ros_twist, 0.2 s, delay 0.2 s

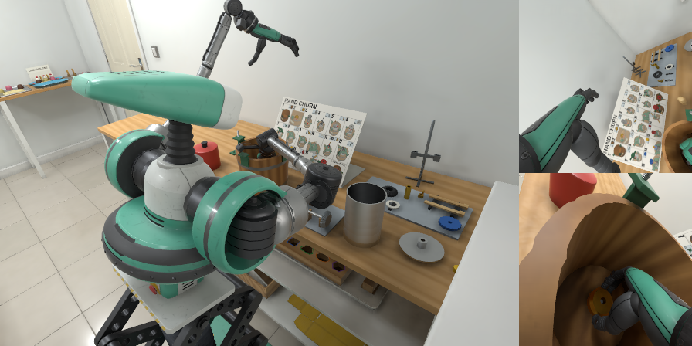R 533 176 35, -7 -10 -99, 63 76 -13, 50, tips 16 14 124, 24 79 126, 6 78 126, -10 43 56, -22 42 51. L 627 171 469, 22 9 -97, -70 71 -10, 96, tips 15 36 106, 21 -129 107, 4 -130 108, -13 -131 104, -31 -125 84. Base. Camera -193 -543 669, 60 61 -52, 68 -73 -9

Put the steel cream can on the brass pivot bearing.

right_twist: {linear: {x: 0.000, y: 0.000, z: 0.000}, angular: {x: 0.00, y: 0.00, z: 0.00}}
right_gripper: {position: 0.064}
right_thumb: {thumb_x: 0.002, thumb_y: -0.029, thumb_z: 0.000}
right_index: {index_x: 0.000, index_y: 0.034, index_z: 0.000}
right_middle: {middle_x: 0.000, middle_y: 0.036, middle_z: -0.001}
right_ring: {ring_x: 0.001, ring_y: -0.006, ring_z: 0.011}
right_little: {little_x: -0.002, little_y: -0.005, little_z: 0.005}
left_twist: {linear: {x: 0.000, y: 0.000, z: 0.000}, angular: {x: 0.00, y: 0.00, z: 0.00}}
left_gripper: {position: 0.096}
left_thumb: {thumb_x: 0.000, thumb_y: 0.000, thumb_z: 0.000}
left_index: {index_x: 0.000, index_y: 0.000, index_z: 0.000}
left_middle: {middle_x: 0.000, middle_y: 0.000, middle_z: 0.000}
left_ring: {ring_x: 0.000, ring_y: 0.000, ring_z: 0.000}
left_little: {little_x: 0.000, little_y: 0.000, little_z: 0.000}
cmd_vel: {linear: {x: 0.000, y: 0.000}, angular: {z: 0.00}}
